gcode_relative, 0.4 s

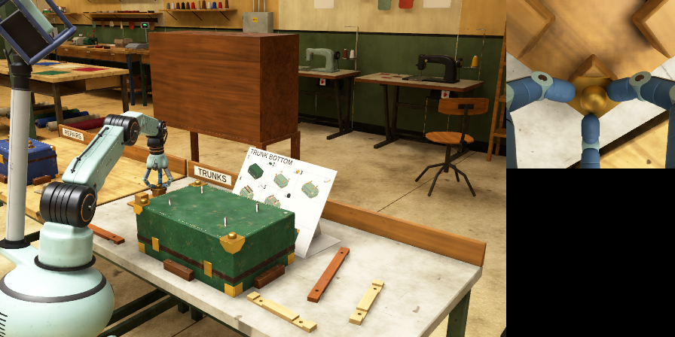R 554 352 51, -1 -1 -100, -26 97 -1, 33, tips 0 -24 133, 21 12 133, -21 12 132. Base. Camera -691 -1265 774, 72 63 -31, 66 -75 -1

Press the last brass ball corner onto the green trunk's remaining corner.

G91 G1 X0.0 Y-0.2 Z-1.4 A0.1 B-0.2 C0.2 S23.5
M100 (thumb) 0.0 6.0 0.0
M100 (index) -4.1 -3.1 -0.3
M100 (middle) 4.3 -2.5 0.4
